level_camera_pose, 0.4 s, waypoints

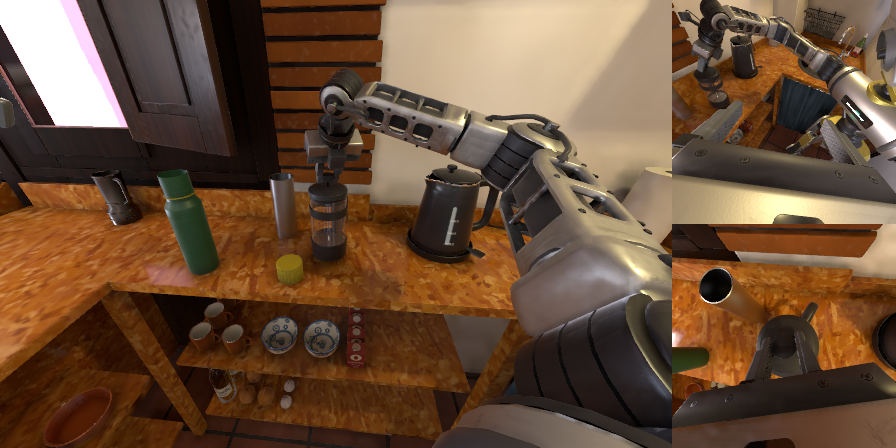R -20 191 557, -15 85 51, 96 1 26, 30. L -253 20 144, 87 43 24, 23 8 -97, 110. Camera 415, 0 50 86, 100 0 0
R495548389485585551596501526030 L437505286587543524523508403110

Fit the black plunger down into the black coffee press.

R495551389486586550596501526001
